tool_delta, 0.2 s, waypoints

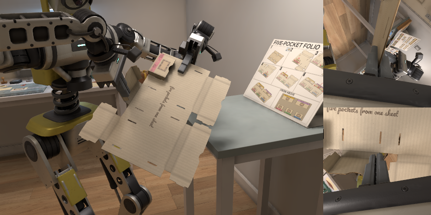R -111 184 687, 22 85 48, -16 52 -84, 1. L 55 164 827, -46 52 -72, 13 -76 -63, 1. Camera 1191, -2 33 95, 100 6 0

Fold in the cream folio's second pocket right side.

R500501500501501506499 L500500500500500500499
